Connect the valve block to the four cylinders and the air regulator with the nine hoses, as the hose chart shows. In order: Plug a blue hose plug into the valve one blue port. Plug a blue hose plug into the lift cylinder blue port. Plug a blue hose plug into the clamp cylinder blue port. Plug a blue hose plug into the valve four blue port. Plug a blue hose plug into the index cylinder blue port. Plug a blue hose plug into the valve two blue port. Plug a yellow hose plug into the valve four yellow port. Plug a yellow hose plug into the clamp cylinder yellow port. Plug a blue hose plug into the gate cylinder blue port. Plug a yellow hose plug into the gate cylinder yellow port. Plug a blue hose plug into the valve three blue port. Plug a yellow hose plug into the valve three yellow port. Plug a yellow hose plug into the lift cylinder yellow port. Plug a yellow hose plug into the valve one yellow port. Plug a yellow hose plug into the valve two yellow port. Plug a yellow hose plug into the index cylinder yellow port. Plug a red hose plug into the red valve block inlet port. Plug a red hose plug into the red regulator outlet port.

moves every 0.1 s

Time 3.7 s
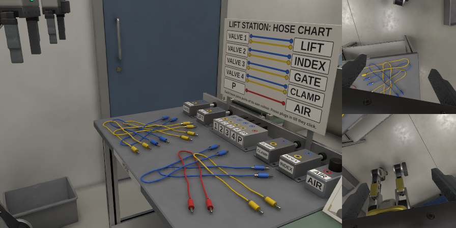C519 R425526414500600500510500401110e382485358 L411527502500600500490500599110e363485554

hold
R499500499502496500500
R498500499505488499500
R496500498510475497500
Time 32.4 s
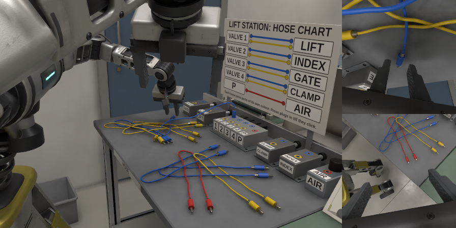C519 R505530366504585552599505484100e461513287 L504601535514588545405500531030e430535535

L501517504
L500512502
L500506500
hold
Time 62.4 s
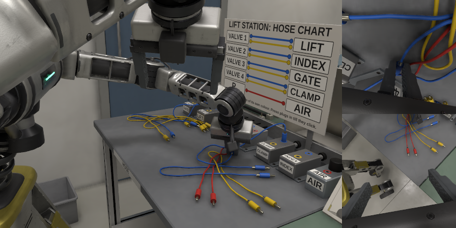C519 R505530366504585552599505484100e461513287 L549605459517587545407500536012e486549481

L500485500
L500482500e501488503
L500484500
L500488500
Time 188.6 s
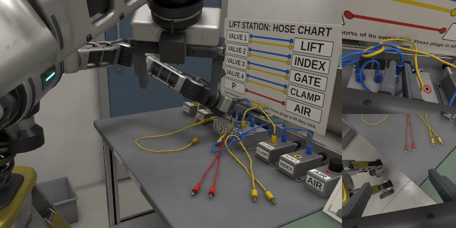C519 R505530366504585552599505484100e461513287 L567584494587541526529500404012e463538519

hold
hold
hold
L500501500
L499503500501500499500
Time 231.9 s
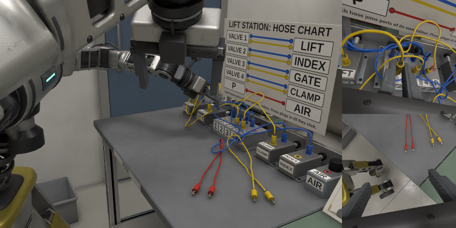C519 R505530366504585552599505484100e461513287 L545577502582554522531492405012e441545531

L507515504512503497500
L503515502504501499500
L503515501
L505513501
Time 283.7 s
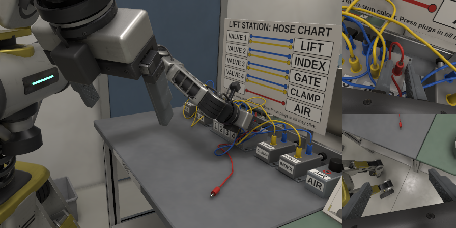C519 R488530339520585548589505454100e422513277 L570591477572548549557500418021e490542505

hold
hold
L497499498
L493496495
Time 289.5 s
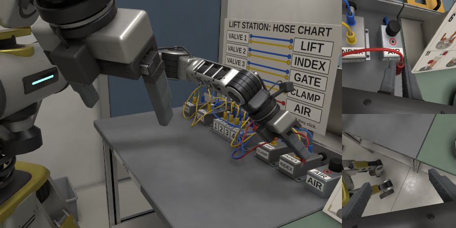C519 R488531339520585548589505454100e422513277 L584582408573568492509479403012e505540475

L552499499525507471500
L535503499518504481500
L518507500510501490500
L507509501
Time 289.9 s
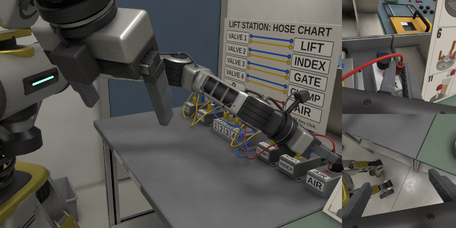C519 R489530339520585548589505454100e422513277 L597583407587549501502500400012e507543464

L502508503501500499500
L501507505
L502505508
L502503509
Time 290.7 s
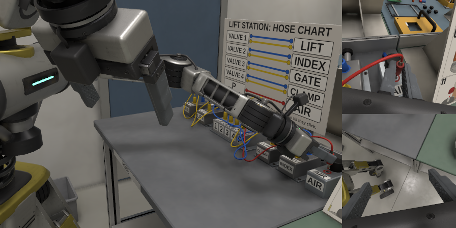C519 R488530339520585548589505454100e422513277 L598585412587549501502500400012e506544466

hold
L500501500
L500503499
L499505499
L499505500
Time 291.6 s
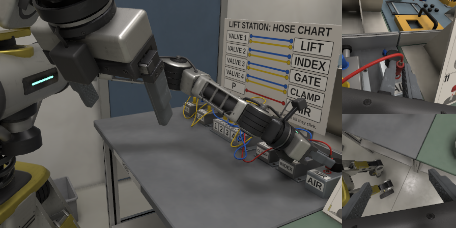C519 R488530339520585548589505454100e422513277 L598588412587549501502500400012e506546466

L501509500
L500510500500500501500
L500511500
L500510500500501502500
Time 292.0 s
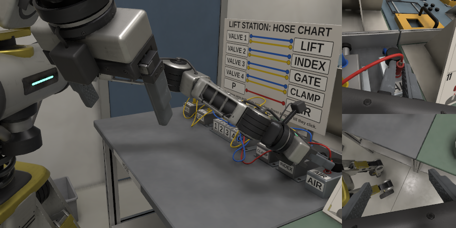C519 R488530339520585548589505454100e422513277 L598590412588548501502500400012e506547466

L500512500
L499514500500500503500
L499516500
L499518500500500504500
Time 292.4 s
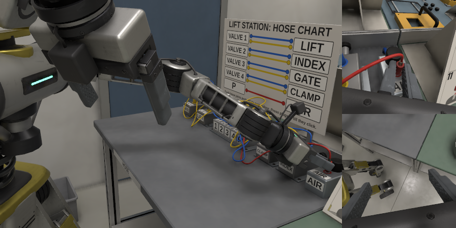C519 R488530339520585548589505454100e422513277 L598591412587548501501500400012e506547466

L499519500
L498518500500500505500
L498520500
L498523500
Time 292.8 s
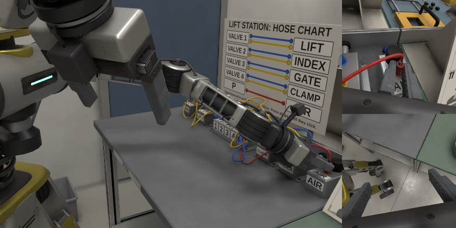C519 R488530339520585548589505454100e422513277 L598591412588548501502500400012e506548465

L497525500500500506500
L502502500500500501500
hold
hold
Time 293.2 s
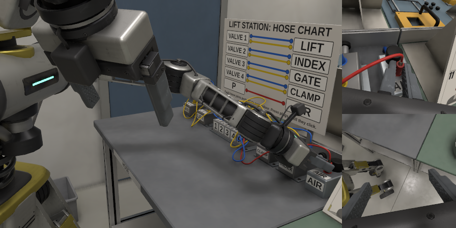C519 R488531339520585548589505454100e422513277 L598591412587549502502500400012e506548466

hold
hold
hold
L501501500
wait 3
L500500500
hold
hold
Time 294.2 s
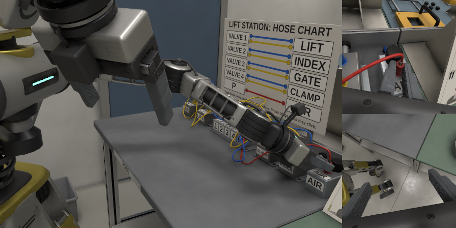C519 R488530339520585548589505454100e422513277 L598591412587549501502500400012e506547466

hold
L500500500500500500510
L500500500500500500509
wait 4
L500499500
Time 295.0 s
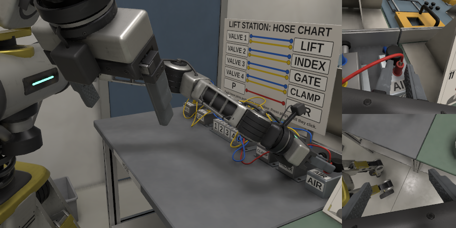C519 R488530339520585548589505454100e422513277 L598591412587549501502500400021e506547466

L497491500
L492479500
L485463500
L477452500
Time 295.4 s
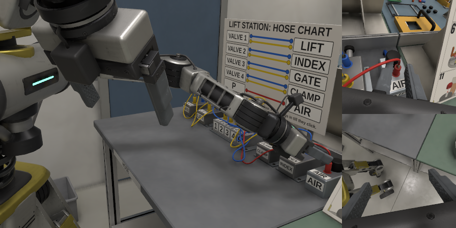C519 R489530339520585548589505454100e422513277 L594582412587549501502500400021e506543469

L462448499500500504500
L446450499500500507500
L435467499500500511500
L434487499500500514540e495481514
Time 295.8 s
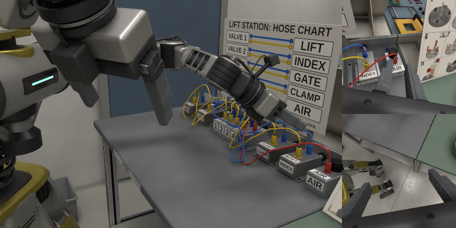C519 R488530339520585548589505454100e422513277 L573563411583556501501500400021e504533479

L444498499500499514540e497487507
L458502499500499511540
L477503500500500507533
L492502500
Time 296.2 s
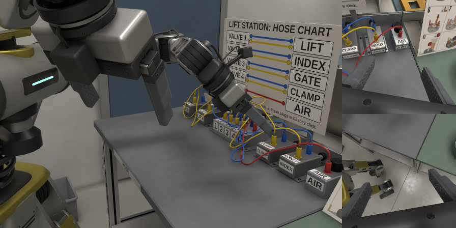C519 R488530339520585548589505454100e422513277 L555563411573568501501500400091e503529482

hold
hold
hold
hold
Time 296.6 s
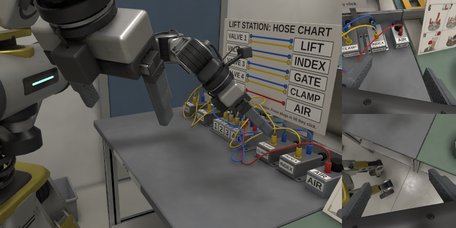C519 R488530339520585548589505454100e422513277 L555563411573569501501500400091e503529482

hold
hold
hold
hold
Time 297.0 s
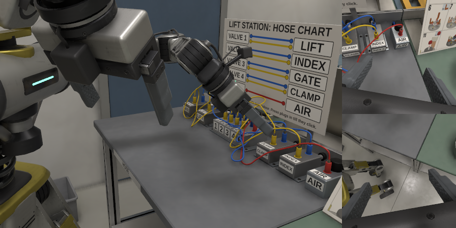C519 R488530339520585548589505454100e422513277 L555563411573569501501500400091e503529482

hold
hold
hold
hold
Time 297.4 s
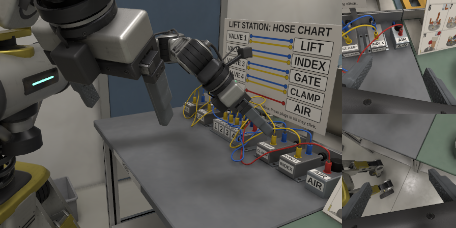C519 R488530339520585548589505454100e422513277 L555563411573569501501500400091e503529482

done
